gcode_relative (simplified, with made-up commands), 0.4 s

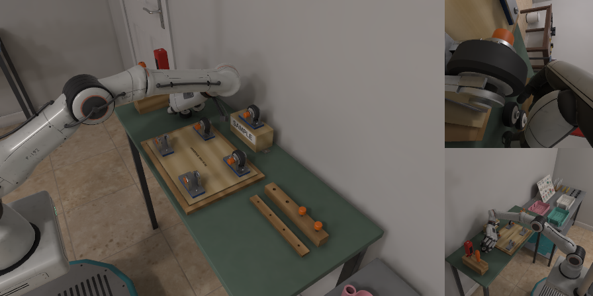R 723 249 31, 26 66 -71, -93 38 1, 40, tips 21 24 176, 21 109 178, 8 62 105, -14 57 93, -30 55 85. Base. Camera 321 -718 665, 39 68 -62, 85 -52 -3

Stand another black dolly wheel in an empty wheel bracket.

G91 G1 X0.1 Y-0.7 Z-9.9 A0.0 B0.0 C0.0 S40.3
